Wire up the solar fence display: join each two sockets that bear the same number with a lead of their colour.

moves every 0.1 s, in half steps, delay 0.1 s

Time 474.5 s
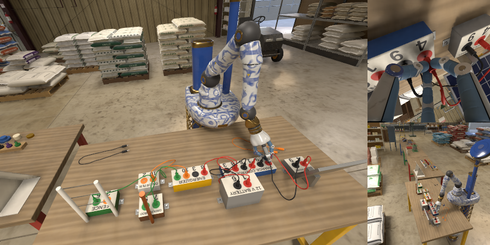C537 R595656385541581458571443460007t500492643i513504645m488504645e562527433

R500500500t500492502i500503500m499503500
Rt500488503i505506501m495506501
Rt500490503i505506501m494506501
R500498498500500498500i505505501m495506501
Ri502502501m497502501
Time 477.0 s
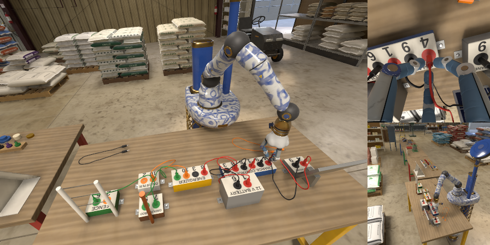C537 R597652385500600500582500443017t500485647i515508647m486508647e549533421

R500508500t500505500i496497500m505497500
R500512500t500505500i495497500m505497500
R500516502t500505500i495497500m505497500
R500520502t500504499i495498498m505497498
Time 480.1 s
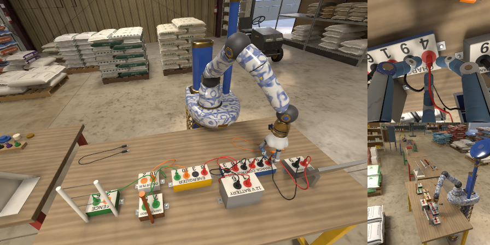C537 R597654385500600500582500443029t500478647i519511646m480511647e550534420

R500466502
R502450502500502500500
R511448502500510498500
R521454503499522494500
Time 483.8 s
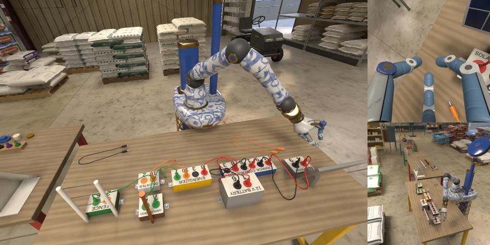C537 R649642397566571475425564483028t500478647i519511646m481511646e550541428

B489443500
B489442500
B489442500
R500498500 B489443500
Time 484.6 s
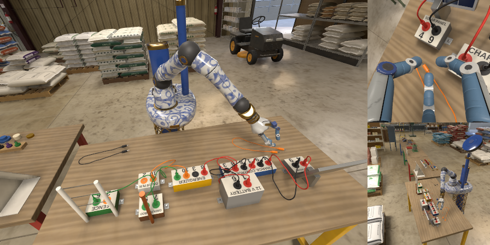C537 R600641400566570475425564483028t500478647i519511646m481511646e501541430

B493464500
R500500500 B494471500
B496478500
B497485500
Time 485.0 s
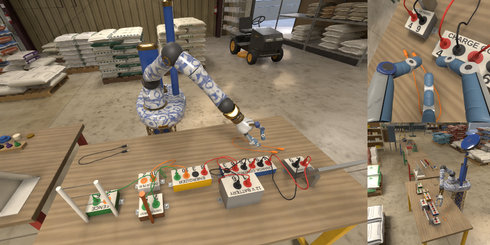C537 R584641400566570475425564483028t500478647i519511646m481511646e485541431

B499492500
hold
hold
hold
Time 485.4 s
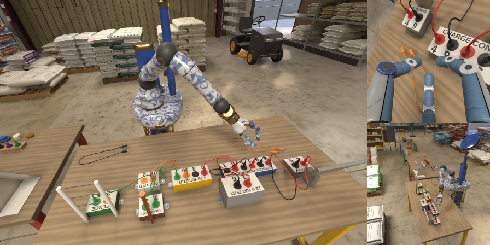C537 R580641400566570475425564483028t500478647i519511646m481511646e481541431

hold
hold
R513506504502502498500
R530512509504504497500
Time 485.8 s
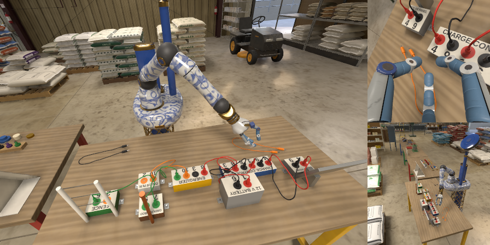C537 R580642400566571475425564483028t500478647i519511646m481511646e481541431

R555522515509510492500
R576532519514516487500
R589540523519522481500
R594542527524526476500
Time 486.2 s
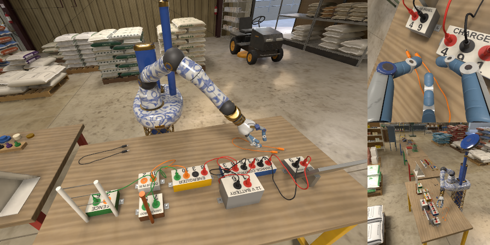C537 R591646403568569475428569493028t500478647i519511646m481511646e489548432

R579544521524524476500
R560546516521520478500
R536544508514512485500
R515540504507506493500
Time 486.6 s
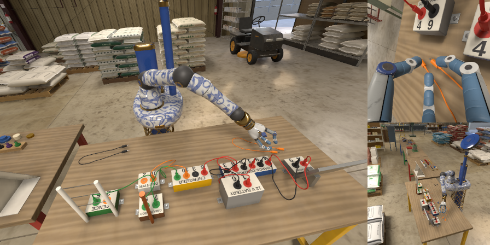C537 R608656408574562473440578516028t500478647i519511646m481511646e497567428

R504530501
R500518500
R500508500
hold
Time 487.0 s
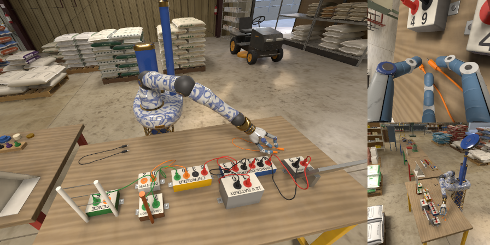C537 R610663409575561473443580520028t500478647i519511646m481511646e497576426

hold
hold
R507512503
R515524508
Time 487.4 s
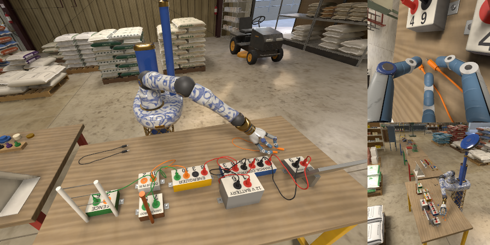C537 R610663409575560473443580520028t500478647i519511646m481511646e497576426

R517528507
R513524504
R508522501500500498500
R506518501
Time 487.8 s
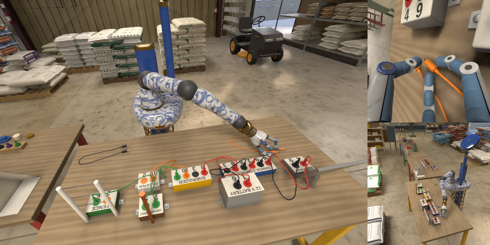C537 R613669410575560473443580520028t500478647i519511646m481511646e500582428

R502510502
Rm499501501
hold
R500504500i500504501m499503501
Rt500503500i498502501m501501501
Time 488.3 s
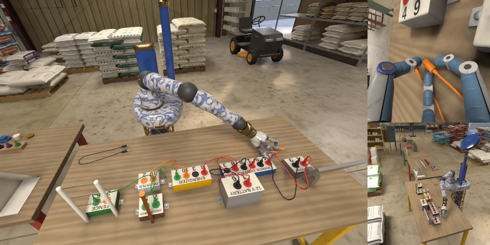C537 R614670410576560473444580520026t500478647i519508646m482509646e501584428

R500508500t500509500i493499501m506498501
R500510500t500505499i497501500m503500500
R500510500t500505498i494499498m506499498
Rt500507497i490497496m510497496
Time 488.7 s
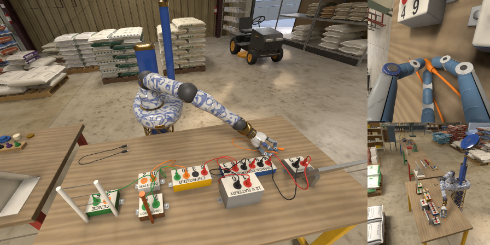C537 R614671410576560473444580520015t500485646i515505646m485506646e501585428

R500506500t500508497i489497496m511497496
Rm510498496
R500504500
hold
Rm510499496
R502502500
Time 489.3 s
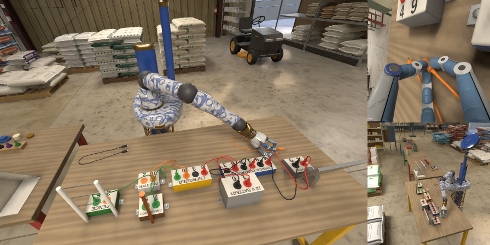C537 R614672410576560473444580520008t500489644i512503644m487503645e501586428

R500494500
R500486500
R500476500i490499496
R500470502t500501499m510497495
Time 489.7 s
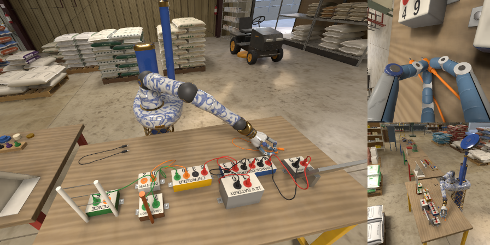C537 R614670410576560473444580520008t500491644i513503645m487504645e500584428

R500466500e503466508
R500466500i490498495m511497495
R500476502t500501500m511498495
hold
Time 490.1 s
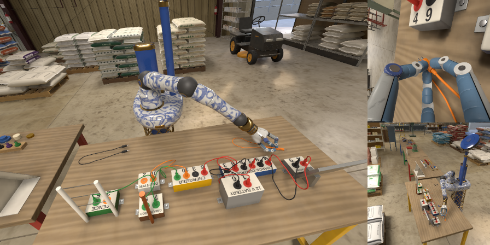C537 R614663410576560473444580520008t500490644i512504645m487504645e501578429

hold
hold
R498488500
R498476500i490499496
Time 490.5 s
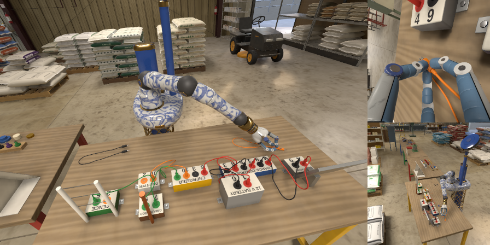C537 R614662410576560473444580520008t500491644i512504645m487504645e501577429

R496456501
R490438504500498502500
R475420508500496502500i489499495
R458408513500492502500m512498495
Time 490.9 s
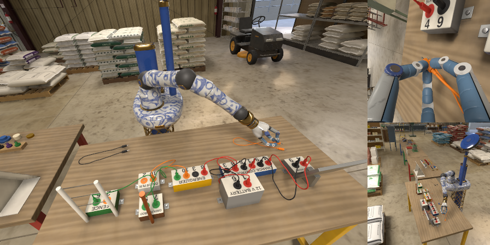C537 R612652411576560474443580520008t500491644i512504645m487504645e499568430

R442402518500488502500
R431400522500488502500m512498494
R425400525500486502500
R423398525500486502500
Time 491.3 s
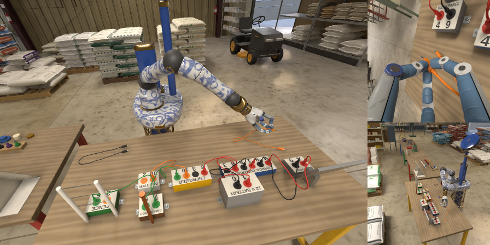C537 R600631415577561480441579515008t500491644i512504645m487504645e487548430

R423398525500486502500
R425400525500486502500t500499500
R425400523500486502500
R425398523502484500500
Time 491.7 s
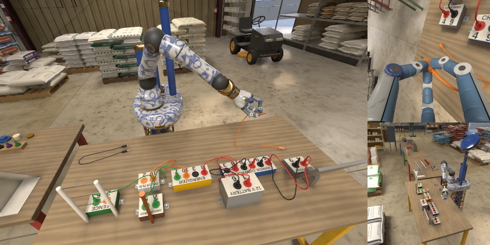C537 R583609420578561487440579509008t500490644i512504645m487504645e469528437

R431394522502484500500t500501500
R442392518500486500500e438444575
R462388513500488500500e457456578
R477382506500488500500e474468575
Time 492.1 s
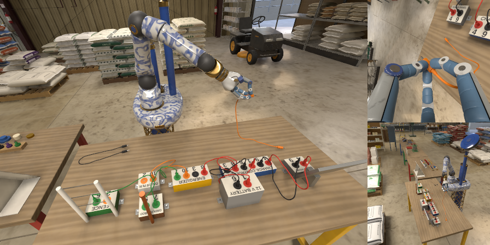C537 R570586424579560494440580503008t500490644i512504645m487504645e453514452

R490382502502490500500m513499494e488480561
R498388500502492500500e495486541
R500402500500494500500t500499500e498492527
R500416498
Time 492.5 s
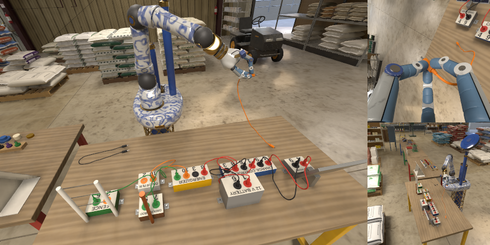C537 R568561425580560500440580500008t500491644i512504645m488505645e449508465

R500426498m512498494
R500432500t500503499i491498496m509497496
R500434500
R500430498
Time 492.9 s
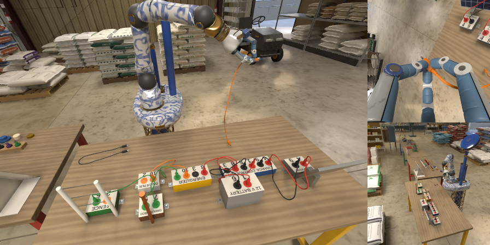C537 R568546425580560501440580499008t500491644i512504645m487504645e449508468

R502430500m510498495
R502434500
R500448500t500501499
R498466498
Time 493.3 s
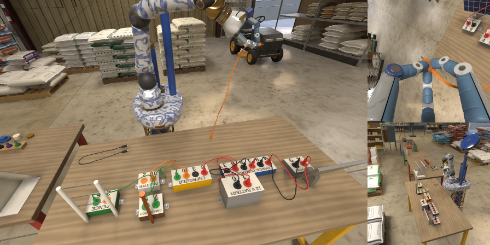C537 R568531425580560501440580499008t500491644i512504645m487504645e450508468

R500482500
R502494500500500500500
R500500500
Rm511498495
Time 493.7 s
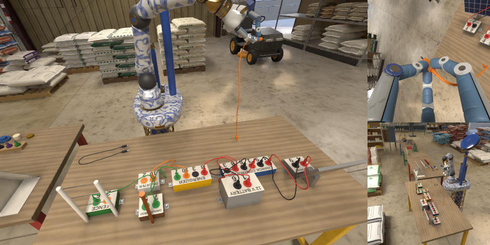C537 R568528425580560501440580499008t500491643i512504645m487504645e451508467

hold
hold
hold
Ri490498496
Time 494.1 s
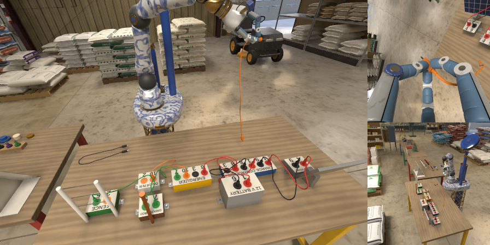C537 R568528425580560501440580499008t500491643i512504645m487504645e451508467

hold
hold
hold
hold
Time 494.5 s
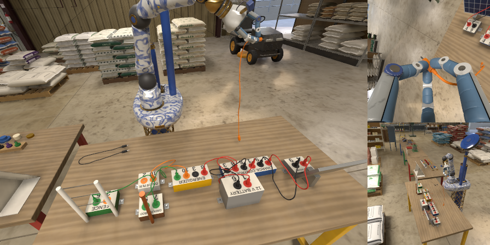C537 R568528425580560501440580499008t500491643i512504645m487504645e451508467

Rt500501500
hold
Rm511499495
Ri490499495
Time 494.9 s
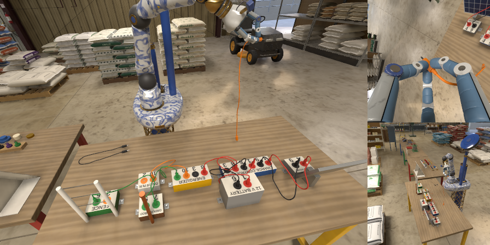C537 R568528425580560501440580499008t500491644i512504645m487504645e451508467

hold
hold
hold
hold
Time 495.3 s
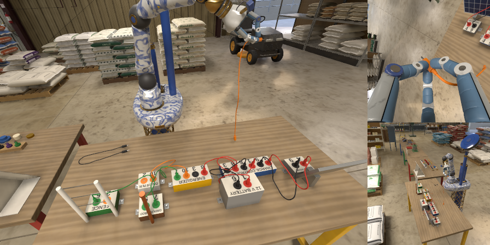C537 R568528425580560501440580499008t500491644i512504645m488505645e451508467

hold
hold
hold
hold
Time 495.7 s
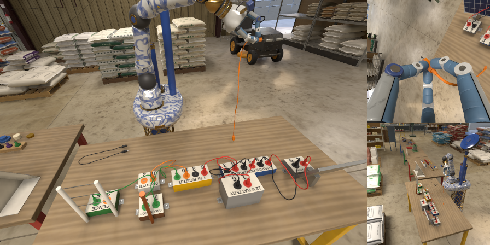C537 R568528425580560501440580499008t500491644i512504645m488505645e451508467

hold
hold
hold
hold
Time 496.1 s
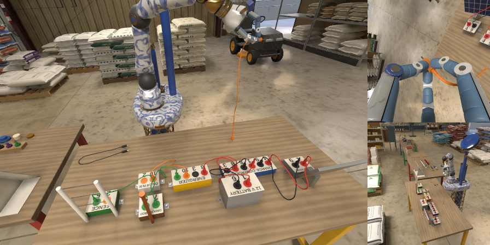C537 R568528425580560501440580499008t500491644i512504645m488505645e451508467

hold
Ri489499496
hold
Rm512498495
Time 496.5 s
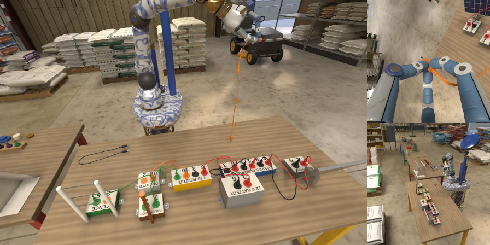C537 R568528425580560501440580499008t500491644i512505645m488505645e451508467

Ri489499495
hold
hold
Rm512498494
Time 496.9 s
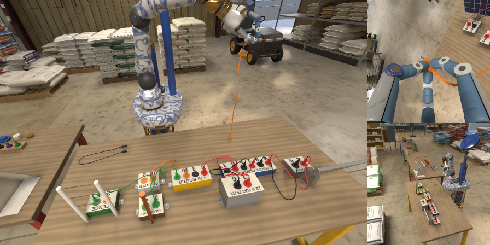C537 R568528425580560501440580499008t500491644i512505645m487505646e451508467

hold
hold
hold
Rm512499494
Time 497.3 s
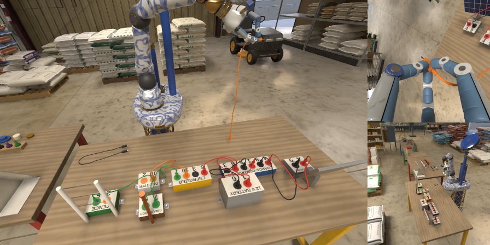C537 R568528425580560501440580499008t500491644i512505645m488505645e451508467

hold
hold
hold
Rt500499500
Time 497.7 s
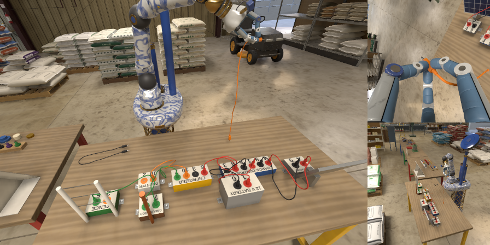C537 R568528425580560501440580499008t500491644i512505645m488505645e451508467

hold
hold
Rt500502499i491497496m509497496
hold
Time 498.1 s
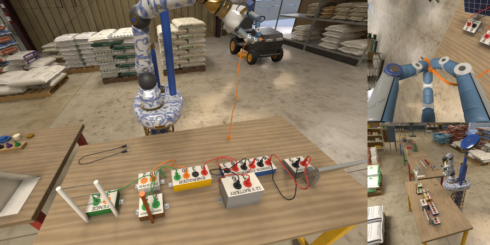C537 R568528425580560501440580499008t500490644i512505645m488505645e451508467

hold
Rm510497495
R496500501
R484500501
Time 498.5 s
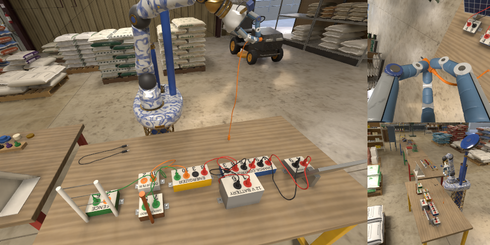C537 R568528425580560501440580499008t500491643i512504645m487504645e451508467

R464500500500498500500i491498496
R439502500
R421504501500498500500
R407506504500496502500
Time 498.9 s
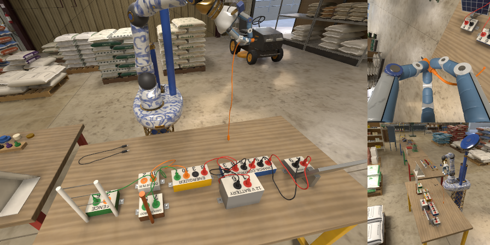C537 R558529425580560501440580498008t500491643i512504645m487504645e447506474

R399506501m511498495
R396506499502496502500
R397504501502496502500
R399504501500496502500
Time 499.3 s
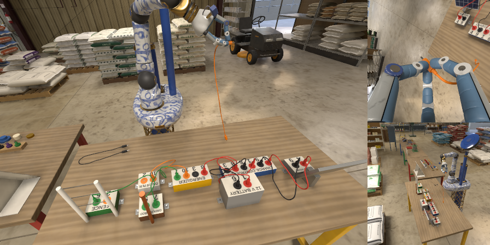C537 R537530425580560503440580497008t500491643i512504645m487505645e445505490

R396504499500494502500
R396506499
R396506499502496502500
R397504501502496502500e504502513
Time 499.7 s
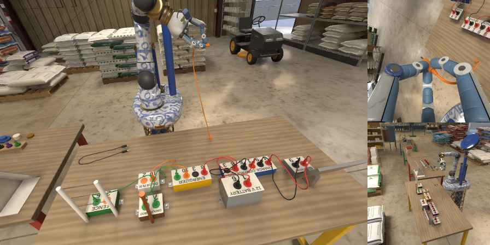C537 R515531425580560504441580496008t500491643i512504645m487505645e445506499

R398506499500496502500i491499496
R402510494
R409518489503500504500
R419532477503506504500
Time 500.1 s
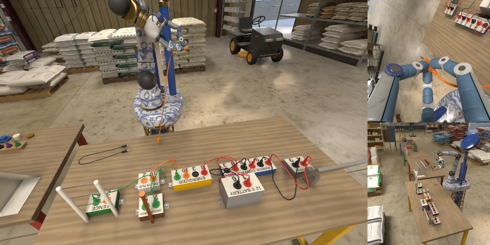C537 R494532424580560505441580494007t500491643i512504645m487505645e445507502

R431546465501512504500
R442558455500516502500m511498495
R447564450500520502500
R451566450500522502500
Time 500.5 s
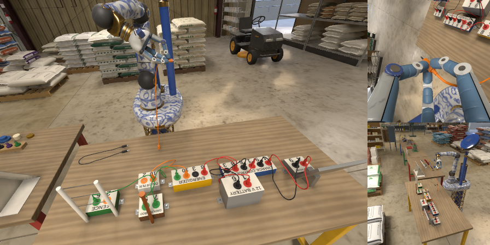C537 R479543416580560498440580501007t500491643i512504645m487505645e444506498

R451566450498520502500
R451566448497518505500
R448568446491514508500i490499496
R446572444483506517500
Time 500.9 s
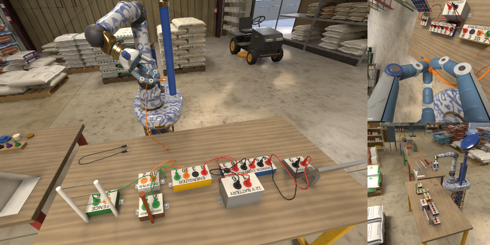C537 R469557404578561486439579508007t500491643i512504645m487505645e442505491

R443574441474498527500
R439576437468488536500
R438580435463482545500
R438582435463478547500
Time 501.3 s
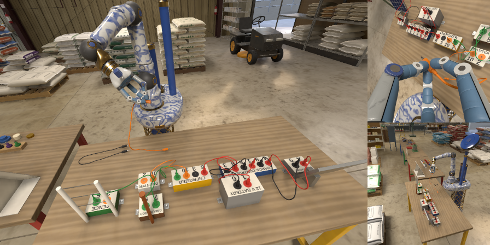C537 R456574391565572476424565491007t500492643i512505645m487505645e438505482

R438580435466476548500m511499495
R436580434468476550500
R438580433470474550500
R440580435472472551500
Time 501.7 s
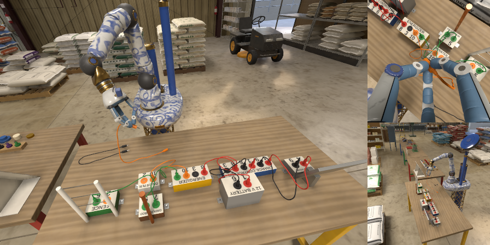C537 R442592377543584467412531464007t500492643i512505645m487505645e435507471

R438582435475472553500
R438580435476472553500
R440580433478474552500m512498495
R440582433481472554500
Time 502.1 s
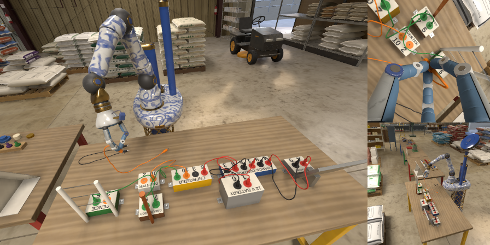C537 R427610363518589459418490444007t500492643i512505645m487505645e431510458

R440582435485472553500
R441582437487474553500i490499495
R447578440488476551500
R459574450493480542500m512499494
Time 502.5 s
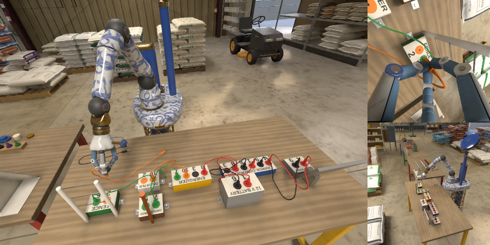C537 R414628349493587451441457432007t500492643i512505645m487505646e431518442

R472568466495486529500t500500501
R485560482497494517500
R494552491497498509500
R499546496t500500499
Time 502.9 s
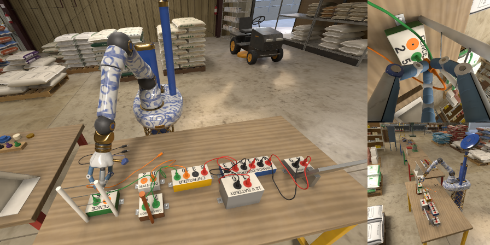C537 R408642343482583448456446428007t500492644i512505645m488505645e435528428

R500540500
R500528500t500503499i490496496m510496495
R500516500
R500508500
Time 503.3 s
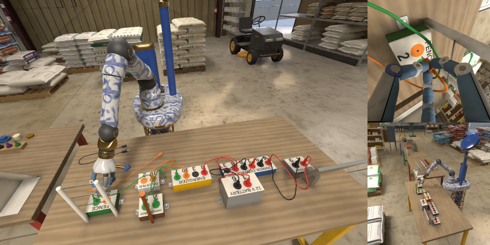C537 R408650343481583447457445429007t500492643i512504645m488505645e435533424

R500502502m511497495
Ri489497495
hold
hold
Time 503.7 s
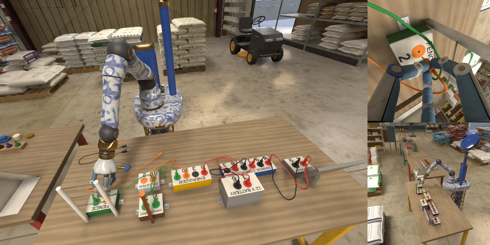C537 R408651343481583447457445429007t500492644i512504645m487504645e435534423

Rm511496495
R502504500
R506512499502500498500
R508516499m512497495
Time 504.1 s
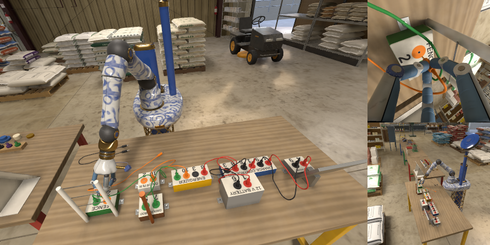C537 R408651343481583448456445429007t500492644i512504645m487504646e435534423

R504514501
R502512502
R500510500
R500508500
